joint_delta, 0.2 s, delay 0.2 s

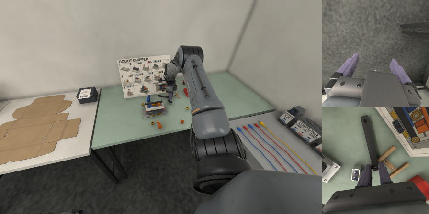R joints -27 115 -55 64 -14 46 -73, 167 -853 826, -7 -4 -100, -24 -97 5, 24. L joints 27 -12 -37 83 18 -114 22, 488 -49 775, 0 0 -100, 0 -100 0, 94. Torso joints 309. Base. Head -84 44. Camera 169 -82 1447, 8 -72 -69, -99 -10 0

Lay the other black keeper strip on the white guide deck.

R498499502498500500500476
